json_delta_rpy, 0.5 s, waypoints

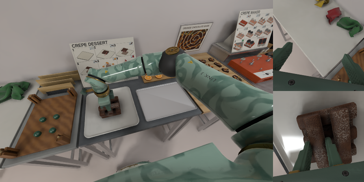R 447 56 71, -1 -1 -100, 100 0 -1, 28. L 240 641 372, 58 50 -65, 65 -76 -1, 102. Base. Head -15 50. Camera 127 -20 548, 62 -17 -77, -26 -97 0

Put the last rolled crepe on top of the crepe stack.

{"right": {"position": {"x": 0.3, "y": -0.2, "z": -4.7}, "grip": 0.29}, "left": {"position": {"x": -0.2, "y": 0.2, "z": -0.1}}, "base": {"forward": 0.2, "left": 0.0, "turn_left": 0.0}}
